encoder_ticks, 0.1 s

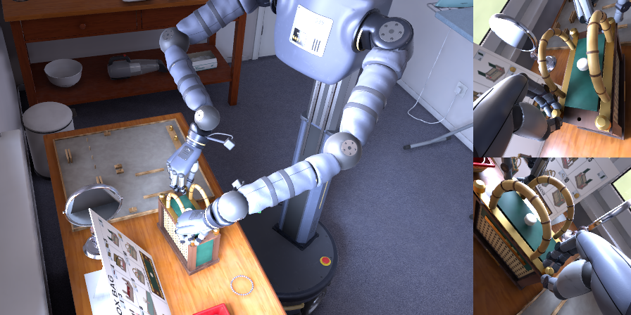R joints 53 29 -88 95 18 -65 77, 531 -67 144, 0 0 -100, 100 10 0, 10, tips 16 34 124, 24 59 125, 6 58 125, -10 40 62, -21 40 56. L joints 54 15 -59 43 84 -54 -58, 650 95 146, 0 0 -100, -39 92 0, 7, tips 15 -35 124, 24 -59 125, 6 -56 125, -10 -43 56, -22 -42 51. Torso joints 898. Base. Camera 1247 684 1202, -58 -46 -67, -68 73 9
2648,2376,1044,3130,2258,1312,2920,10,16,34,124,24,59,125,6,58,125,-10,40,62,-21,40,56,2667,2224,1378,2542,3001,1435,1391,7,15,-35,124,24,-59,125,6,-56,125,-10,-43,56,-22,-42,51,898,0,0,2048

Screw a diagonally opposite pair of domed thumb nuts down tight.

2648,2376,1044,3131,2260,1313,2919,0,17,57,115,22,47,120,6,48,120,-10,40,59,-21,40,55,2668,2224,1377,2543,3002,1432,1392,0,13,-58,114,20,-42,118,6,-49,122,-10,-43,56,-22,-42,51,898,0,0,2048
